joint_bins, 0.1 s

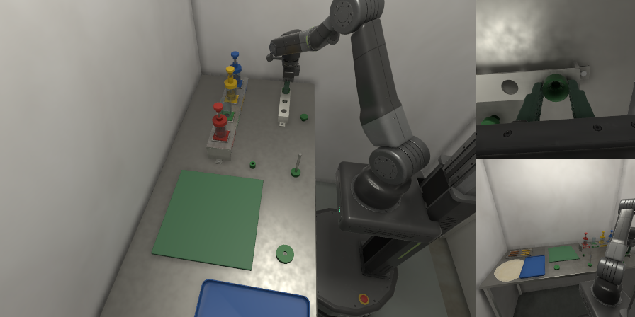R joints 48 50 71 0 59 -49, 400 -473 60, 0 0 -100, 2 -100 0, 33. Torso joints 466. Base. Camera 433 556 824, 12 -61 -78, -99 -17 -2

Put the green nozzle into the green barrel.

128 125 128 128 131 128 1 128 128 128 128
